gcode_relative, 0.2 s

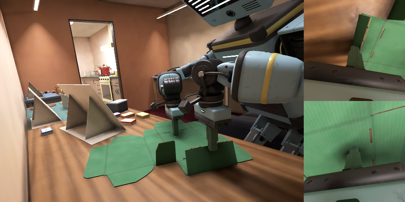R 477 19 15, 0 0 -100, 0 -100 0, 0. L 457 293 76, 0 1 -100, 1 -100 -1, 0. Base. Camera 694 713 321, -18 -96 -21, -97 20 -11

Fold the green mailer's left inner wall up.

T2 G91 G1 X-0.9 Y-10.7 Z2.9 A0.0 B0.0 C0.0 S0.5
